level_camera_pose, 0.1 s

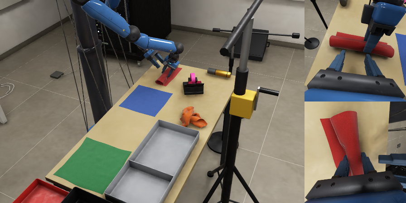R 30 1137 1813, -35 92 18, -81 -39 43, 38. L -9 1103 1883, 63 70 -33, -46 0 -89, 60. Base. Camera 1165, -4 60 80, 100 6 0
R508784703465592518419461543038 L498776721563570467454500411060 B500500500

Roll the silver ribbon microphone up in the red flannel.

R507785703465592517419461543053
